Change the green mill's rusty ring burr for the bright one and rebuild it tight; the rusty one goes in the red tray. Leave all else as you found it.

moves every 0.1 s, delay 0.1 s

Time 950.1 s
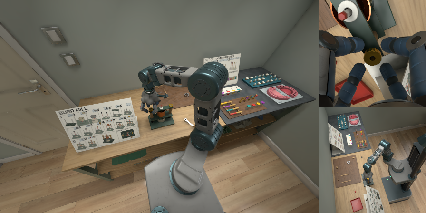C550 R485640363500600500407500463041t500470657i530500657m500530657r470500657e537551319 E485550

R500500500500561500500
R501499499500561500500
R500500500499560500500
R499500500499560500500
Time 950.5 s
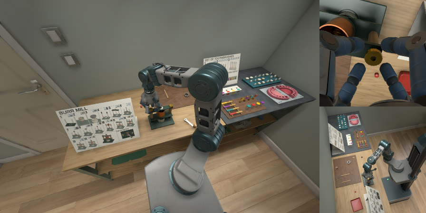C550 R485639363500600501412500548041t500470657i530500657m500530657r470500657e537551319 E485550

R500500500500560500500
R500500500500561500500
R500500500500561500500
R501500500500560500500
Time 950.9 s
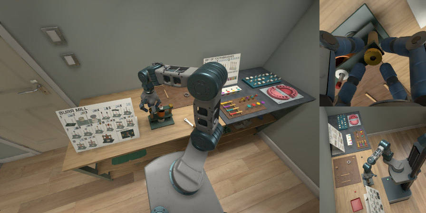C550 R485640363500600500482500598041t500470657i530500657m500530657r470500657e537551319 E485550

R500500500500560500500
R500500500500561500500
R500500500500561500500
R500500500500560500500
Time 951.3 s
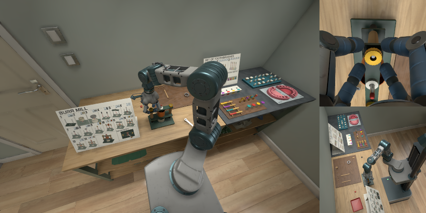C550 R485640363500600500565500576041t500470657i530500657m500530657r470500657e536550319 E485550

R500499501500560500500e502502500
R500499500500560500500
R501500500500557500500
R499500500500536500500
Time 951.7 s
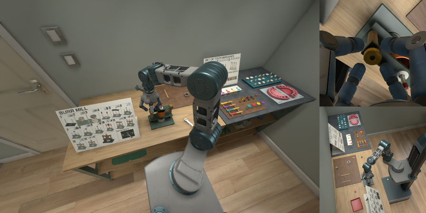C550 R485639363500600500600500499041t500470657i530500657m500530657r470500657e536550319 E485550

R499500500500513500500
hold
hold
hold
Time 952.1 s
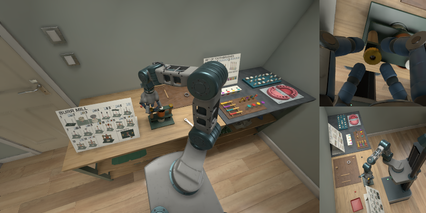C550 R485639363500600500597500477041t500470657i530500657m500530657r470500657e536550319 E485550

hold
R500501500
hold
R500501500
hold
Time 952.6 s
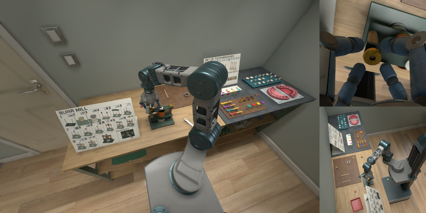C550 R485640363500600500597500477041t500470657i530500657m500530657r470500657e536550319 E485550

hold
Rt500504500i495500500m500496500r505500500
hold
Ri495500500m500496500r505500500
Rt500504500i495500500m500496500r505500500
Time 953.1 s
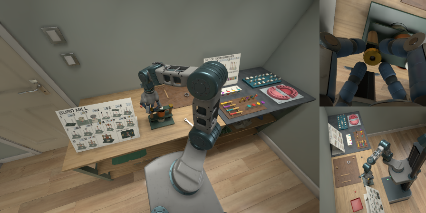C550 R485640363500600500597500477034t500473657i525500657m500526657r474500657e536550319 E485550

Ri495500500m500496500r505500500
Rt500504500i495500500m500496500r505500500
Rt500504500i498500500m500496500r505500500
Rt500504501i500500499m500496501r499500500
Rt500501499i496500498m500498499r504500498
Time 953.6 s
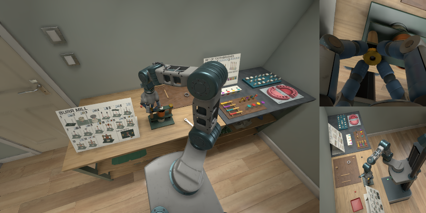C550 R485640363500600500597500477025t500478658i523500658m500522658r477500658e536550319 E485550

Rt500505497i488500495m500491496r511500495
Rt500509495i482500492m500485492r518500492
Rt500511495i481500491m500483491r520500491
R500500500500497500500r519500490
R500500500500477500500
R500499500500456500500
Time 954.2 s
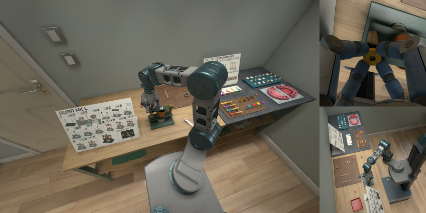C550 R485640363500600500598500483023t500479657i521500657m500520657r479500657e536550319 E485550

R500499500500446500500
R500500500500444500500
R500500500500443500500
R500499500500443500500
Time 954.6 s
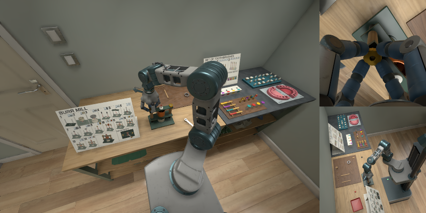C550 R485640363500600500582500557023t500479657i521500657m500520657r480500657e536550319 E485550

R500499499500444500500
R500500499500444500500
R500500499500443500500
R500499499500443500500
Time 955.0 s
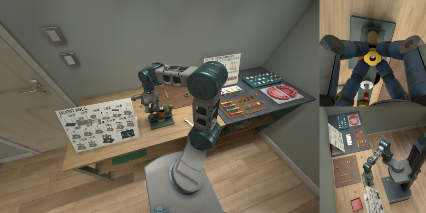C550 R485640363500600500524500597023t500479657i521500657m500520657r480500657e536550319 E485550

R501499499500444500500
R501500499500444500500
R501500499500443500500
R501499499500443499500e500503501
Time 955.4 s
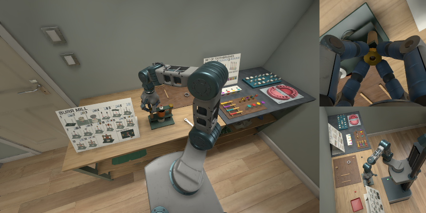C550 R485640363499600501436499577023t500479657i521500657m500520657r480500657e537550319 E485550

R501499500500444499500
R501500500500444500500
R501500500500444500500
R501499500500444500500
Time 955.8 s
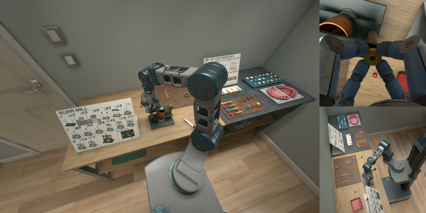C550 R485640363500600500400500505023t500479657i521500657m500520657r479500657e537551319 E485550

R501500500500444500500
R501500500500443500500
R501499500500443500500
R500500500501444500500
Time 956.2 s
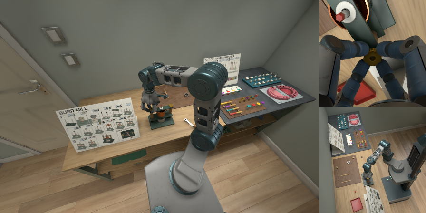C550 R485640363500600500429499430023t500479657i521500657m500520657r479500657e537551320 E485550

R500500500501444500500
R501499500500443500500
R500499500500443500500
R500500500500448500500
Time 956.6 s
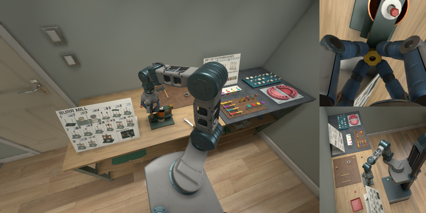C550 R485640363500600500493500400023t500479657i521500657m500520657r479500657e537551319 E485550

R500499500501467500500
R500498500501487500500
R500498500500498500500
hold
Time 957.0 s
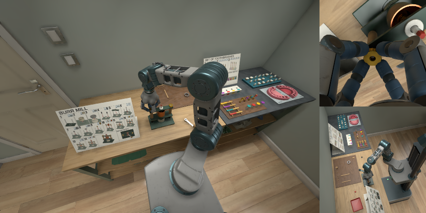C550 R485639363500600500542500409023t500479657i521500657m500520657r479500657e537551319 E485550

R500499500
hold
hold
hold
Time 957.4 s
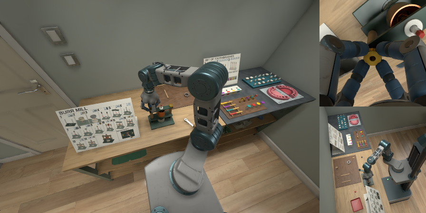C550 R485639363500600500542500409023t500479657i521500657m500520657r479500657e537551319 E485550

R500490500
R501480500500501500500
R507472503500508500500
R515471506500515500500
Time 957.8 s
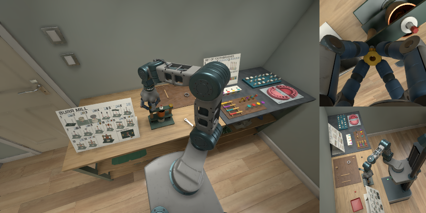C550 R486632364500600500538500407023t500479657i521500657m500520657r479500657e539550318 E485550

R530480511500520500500
R543492515500523500500
R550499518500524500500e523502494
R550500519500524500500
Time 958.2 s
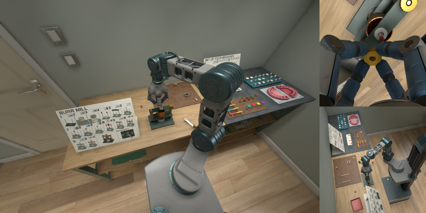C550 R502627369500600500506500400023t500479657i521500657m500520657r479500657e548549314 E485550

R550502518500523499500
R549504518500523499500
R548510518500524500500
R548516517500524500500
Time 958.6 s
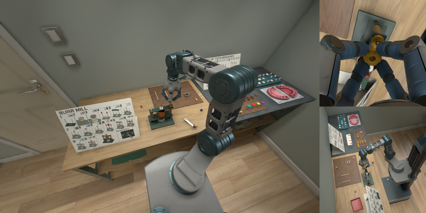C550 R521628376500600500476500403023t500479657i521500657m500520657r479500657e553549314 E485550

R542525515500524500500
R535534513500524499500
R528541510501523499500
R521547507501523500500t500510495i482499491r518499491
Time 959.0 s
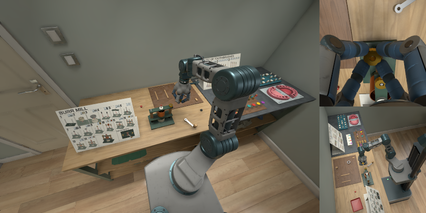C550 R539642383500600500441500419023t500479657i521500657m500520657r479500657e557552318 E485550

R512550504501524500500
R506552502500524500500
R501552501500523500500
R499549500501521500500e495517523
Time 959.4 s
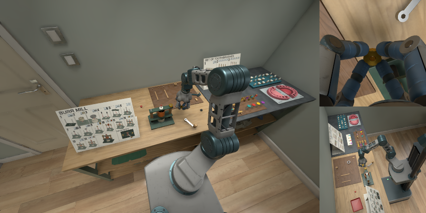C550 R543661384500600499419499441023t500479656i521500657m500520657r479500657e557555325 E485550

R499541500501515499500
R499532499501508500500
R499522500501503500500
R499514499
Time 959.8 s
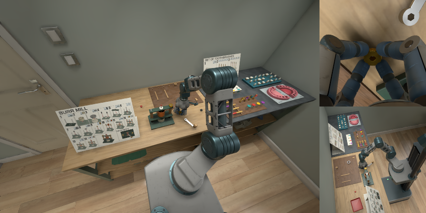C550 R542678384500600500409500458023t500479656i521500657m500520657r479500657e555561334 E485550

R500506499
R500502500500500500500
Ri482499492m501483491r518499491
hold
Rt500508497i486499494m501487494r514499494
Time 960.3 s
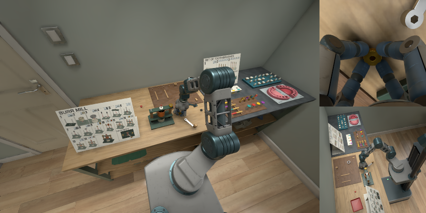C550 R542680384500600500409500458023t500479656i521500657m500520657r479500657e554562336 E485550

Rt500503499i495500498m500496498r505500498
R500499500t500499500i501500500m500501500r499500500
Rt500497500i503500500m500503500r497500500
R499498500t500495500i505500500m500505500r495500500
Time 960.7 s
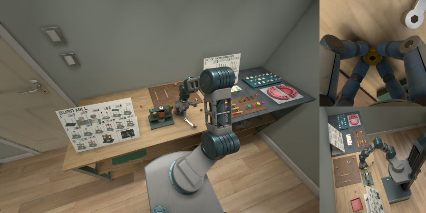C550 R542680384500600500409500458026t500477657i522500658m500522657r478500658e554562336 E485550

R499490500t500482500i519500499m500518500r481500499
R500481500500503500500t500483500i519500499m500519500r481500499
R501478500500518500500t500488500m500514500
R500478500500535500500i506500500r494500500
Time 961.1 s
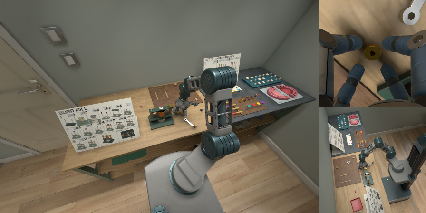C550 R542674384500600500407500462059t500460657i539500657m500538657r461500657e555559333 E485550

R500477500500546500500
R500474500499551500500
R500473500499554500500
R499474500500554500500
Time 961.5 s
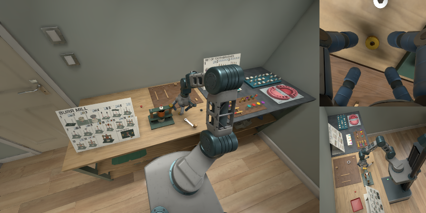C550 R542664384500600500404500529065t500458657i543500657m500542657r457500657e555555328 E485550

R499474500500554500500e503494487
R499474499499554500500
R498474499499554500500
R495474499500554500500
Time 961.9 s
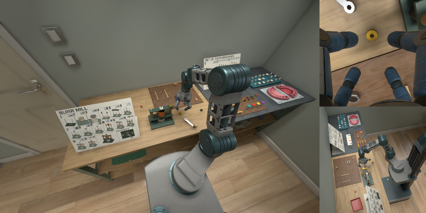C550 R542653384500600500454500589065t500458657i543500657m500542657r457500657e555552322 E485550

R494474498500554500500
R493475496500554501500
R490476495500554501500
R488477494499554500500
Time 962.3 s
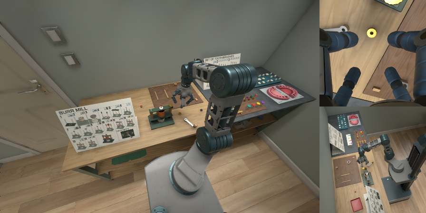C550 R539642383500600501531499595065t500458657i543500657m500542657r457500657e554549317 E485550

R486479493499554500500e497497492
R484482493499554500500
R482484491500554500500
R479487490500554500500
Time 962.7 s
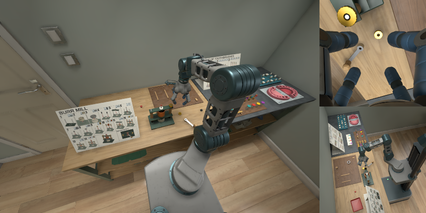C550 R533634380500600500590500544065t500458657i543500657m500542657r457500657e552548313 E485550

R477491490500554500500
R477493490499554500500
R478496490499550500500
R481498491500543500500
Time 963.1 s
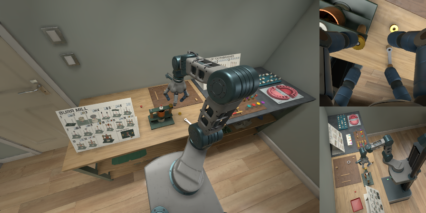C550 R523630375500600500595500468065t500458657i543500657m500542657r457500657e548547310 E485550

R489499494500526500500
hold
R500500500500501500500
hold
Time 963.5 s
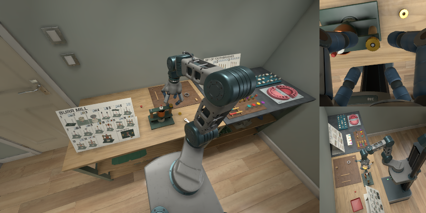C550 R519629373500600500580500440065t500458657i543500657m500542657r457500657e547547309 E485550

hold
R500512501500505500500t500505500i494500500m500495500r505500500e502500505
R500524501500509500500t500511500i488500500m500489500r511500500
R500528500t500511500i489500500m500489500r512500500
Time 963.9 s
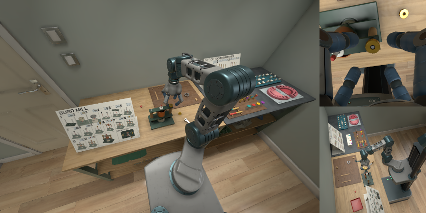C550 R519634374501600500576500435055t500463657i537500657m500538657r462500657e547547311 E485550

R499523499500502501500t500503500i494500499m500494499r506500499
R500513499t500511496i482500493m500482493r519500493
R501504500t500504499i493500498m500493498r507500498
Rt500513495i482500492m500482492r518500492
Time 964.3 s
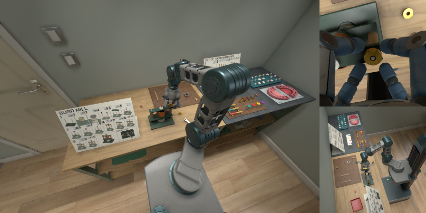C550 R519641373500600500574500433030t500474655i522500654m500523654r477500654e546547313 E485550

Rt500500501i500500501m500500501r500500501
Rt500499503i509500504m500509504r491500504
Rt500497501i500500501m500501501r500500501
Rt500511495i482500492m500482492r518500492
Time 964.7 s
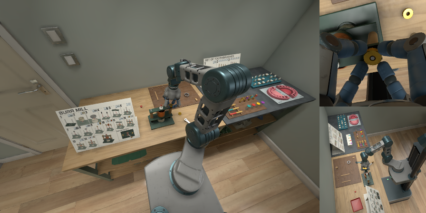C550 R519641373500600500574500433032t500475656i526500656m500526656r474500656e546547313 E485550

Rt500521488i466500480m500466480r534500480
R500500500t500520489i468500479m500468480r533500479
hold
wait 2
R500500500500499500500t500513493i474500484m500475485r526500484
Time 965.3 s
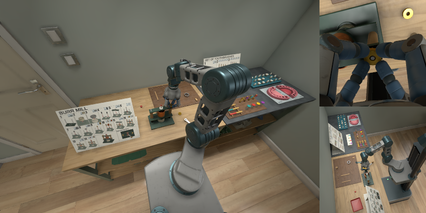C550 R519641373500600500574500433021t500480653i520500654m500520654r480500654e546547313 E485550

R500500500500498500500t500511495i478500488m500479488r522500488
R500500500500497500500t500509496i481500490m500482490r519500490
R500500500500492500500t500507497i483500491m500484492r517500491
R500500500500472500500t500506497i485500492m500485493r515500492
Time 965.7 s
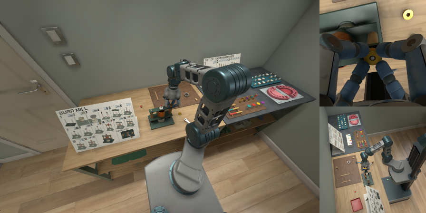C550 R519641373500600500578500438022t500479654i520500654m500520654r480500655e546547313 E485550

R500500500500452500500t500506498i486500493m500486494r514500493
R500500500500441500500t500505498m500487494
R500501500500439500500i487500494r513500494
R500501500500439500500t500505498m500488494
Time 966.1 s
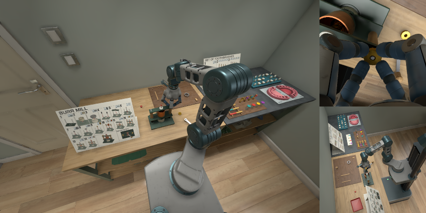C550 R519641373500600500600500500022t500479654i520500655m500520655r479500655e547548313 E485550

R500500500500439500500i488500494r512500494
R500501500500439500500
R500501500500439500500m500489494
R500500500500439500500t500504498
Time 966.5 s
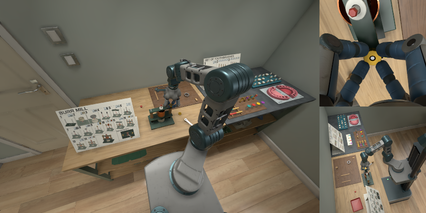C550 R519641373500600500563500578023t500479654i520500655m500520655r479500655e549548314 E485550

R500501500500439500500
R500501500500439500500m500489495
R500500500500439500500
R500500500500439500500e505503502
